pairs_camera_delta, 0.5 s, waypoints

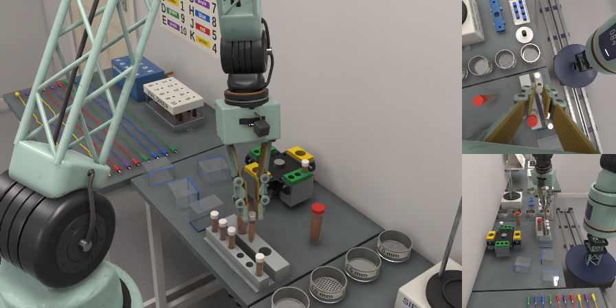R 44 118 1161, 5 94 33, -98 12 -19, 18. Camera 913, 1 -84 -54

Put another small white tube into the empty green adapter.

position x=+20 y=-88 z=+82 rotation rx=-0.3 ry=-28.3 rz=-18.2 grip=-9
